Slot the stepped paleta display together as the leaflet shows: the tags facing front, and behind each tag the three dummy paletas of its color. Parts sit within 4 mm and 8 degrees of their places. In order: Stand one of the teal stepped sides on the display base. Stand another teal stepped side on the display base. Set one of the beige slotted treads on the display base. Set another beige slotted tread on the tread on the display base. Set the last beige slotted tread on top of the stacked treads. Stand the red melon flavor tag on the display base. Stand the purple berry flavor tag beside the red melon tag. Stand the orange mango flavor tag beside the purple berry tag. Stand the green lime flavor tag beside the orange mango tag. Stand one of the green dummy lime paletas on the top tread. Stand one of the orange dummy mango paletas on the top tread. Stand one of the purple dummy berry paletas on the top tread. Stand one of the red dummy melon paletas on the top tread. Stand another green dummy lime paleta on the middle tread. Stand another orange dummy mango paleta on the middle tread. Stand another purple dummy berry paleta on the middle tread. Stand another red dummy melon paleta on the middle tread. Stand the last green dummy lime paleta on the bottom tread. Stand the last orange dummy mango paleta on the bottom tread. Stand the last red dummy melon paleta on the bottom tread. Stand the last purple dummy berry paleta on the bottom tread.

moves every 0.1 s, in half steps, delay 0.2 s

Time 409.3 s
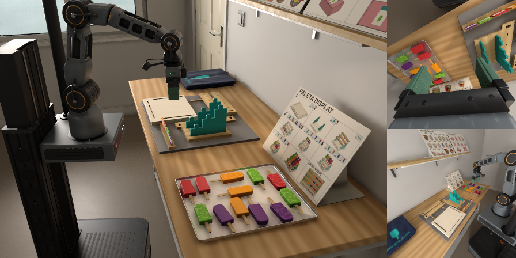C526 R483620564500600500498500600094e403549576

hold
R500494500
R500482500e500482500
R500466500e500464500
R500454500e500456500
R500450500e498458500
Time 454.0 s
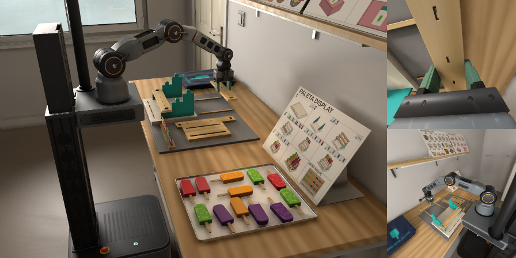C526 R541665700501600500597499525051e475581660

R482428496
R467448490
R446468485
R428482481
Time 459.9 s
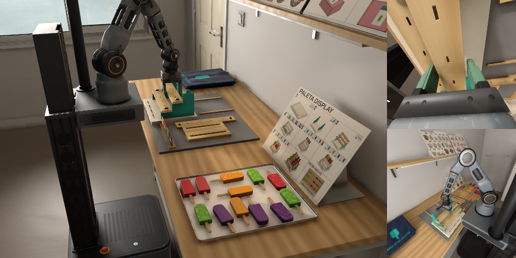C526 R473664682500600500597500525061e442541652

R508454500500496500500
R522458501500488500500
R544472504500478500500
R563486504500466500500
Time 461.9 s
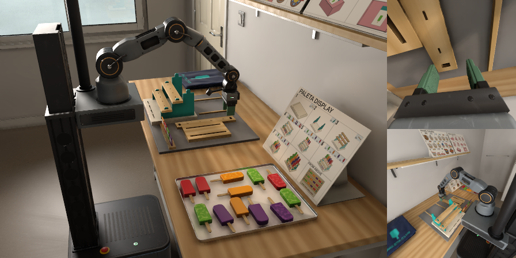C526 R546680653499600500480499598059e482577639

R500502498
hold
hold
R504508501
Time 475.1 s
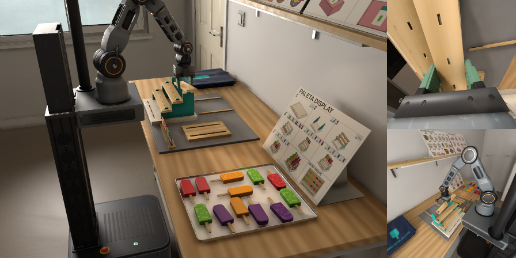C526 R490653672501600499597499526052e444539644

hold
R500490502
R500478502506500501500
R499476506508500502500
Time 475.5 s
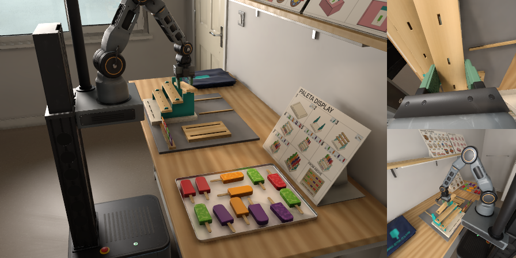C526 R490653672501600499597499526051e444539644

R498482510512500503500
R496484516518500504500
R495484519521500505500
R495488523519502505500
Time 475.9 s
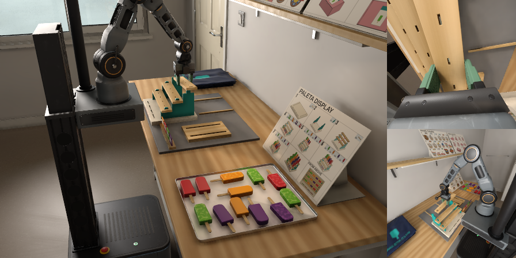C526 R490649674499600507597499526051e442537641

R493492529513502505500
R490498535508500502500
R489502537
R490502535
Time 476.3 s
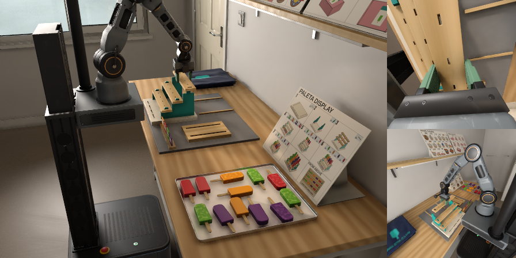C526 R488647680496598520597499525051e441537640

R493502529
R496500518
R499500506
hold
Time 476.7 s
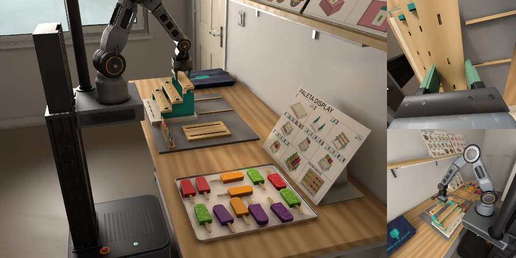C526 R486647687496598520597499525051e441537643

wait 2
R500502500
R500504500
R500506500500498502500
R498504500
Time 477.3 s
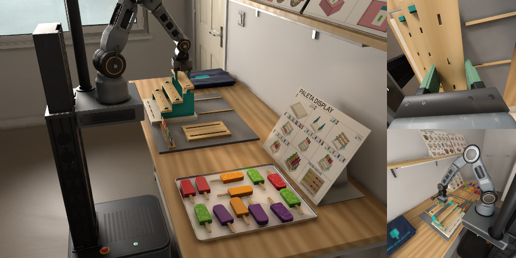C526 R486648687496598520597499525051e441538644

R500504500
R500504500
R500506498
R500506498
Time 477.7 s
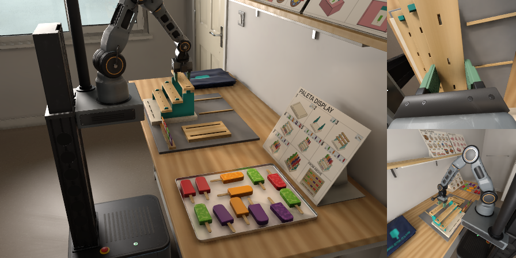C526 R486649687495598520597500526051e442538644

R500506500
R500508500
R500508500
R500508500
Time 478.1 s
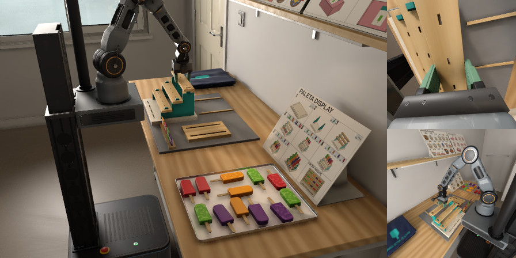C526 R486650687495598520597499526051e443539645

R500508500
R500508500
R500508498
R500508498
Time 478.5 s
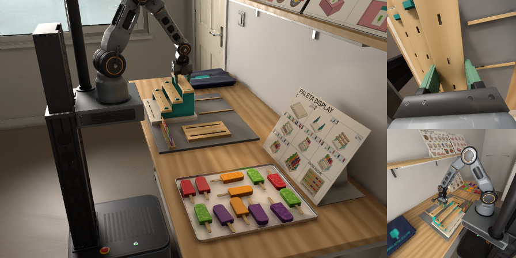C526 R486652687495598520597499526051e444540646

R500506500
R500506500
hold
R500500500500500500500
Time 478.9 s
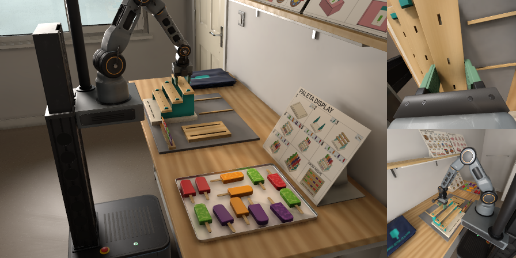C526 R486654687495598520597499526051e445540646

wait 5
R500500500500500500510
R500500500500500500508
hold
hold
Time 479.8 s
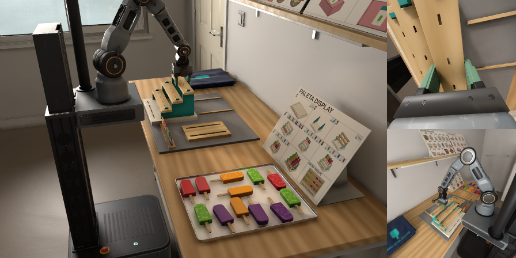C526 R486654687496598520597499526051e445540647

hold
R500492500
R500478500
R493474503
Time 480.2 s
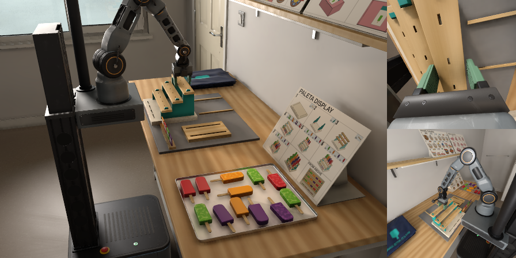C526 R486654687496598520597499526059e445540647

R484480507498500501500
R473482512496498501500
R459478517494498501500
R450476519493498503500
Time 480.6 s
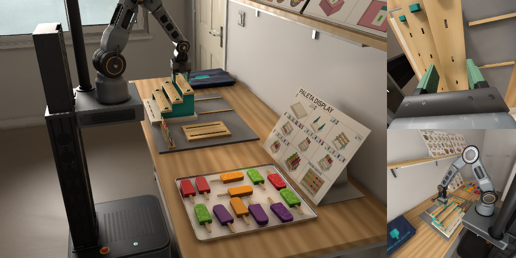C526 R484649688495598519597500526059e442538645

R446476518491498502463
R456480512492500500500
R467484509494500499500
R480490506
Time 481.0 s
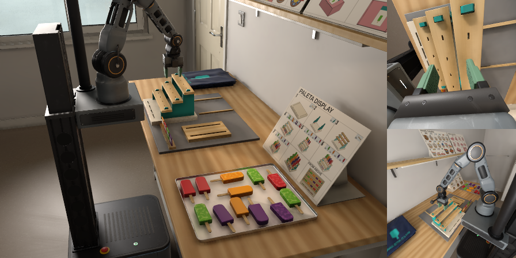C526 R473644692495599513596502527059e434535645

hold
hold
hold
hold
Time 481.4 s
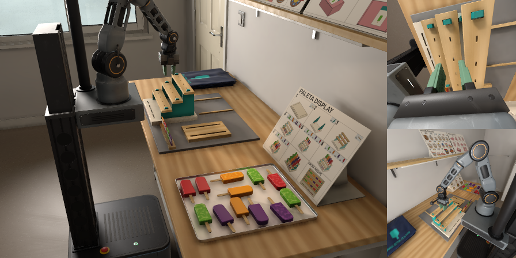C526 R469643693495599511596502527026e431534644

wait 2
B495500496
B486500489
B477500482
B468501475
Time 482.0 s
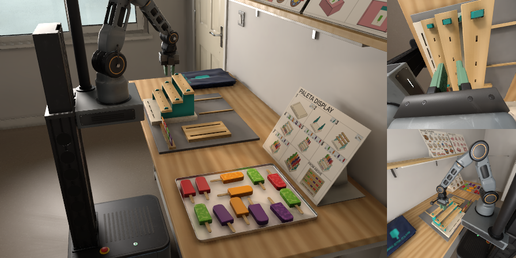C526 R469643693495599511596502527022e430534643

B460501468
B454502464
B447502460
R500500498 B441502456
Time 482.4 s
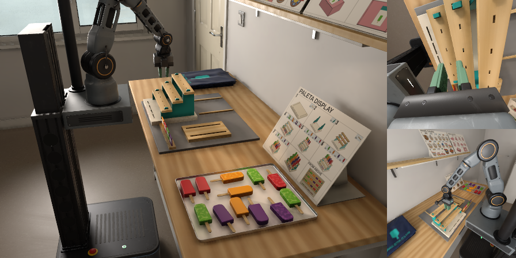C526 R462643684496599511598502520022e419534638

B438503453
B434503448
B433503449
B432503449
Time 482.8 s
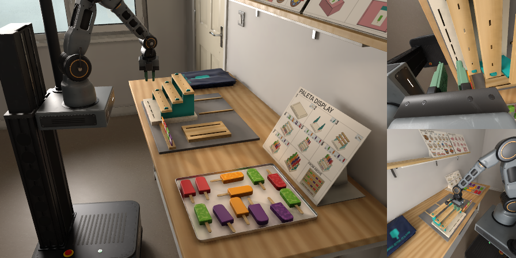C526 R445643669497599512600502506022e397534629

B432504447
B433503448
B436503453
B441503456
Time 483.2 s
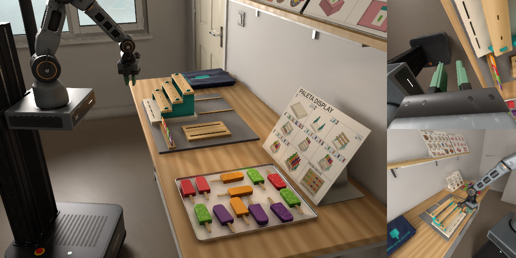C526 R423643655499599512599502490022e369534623

B447502459
B453502465
B459502469
B467501475
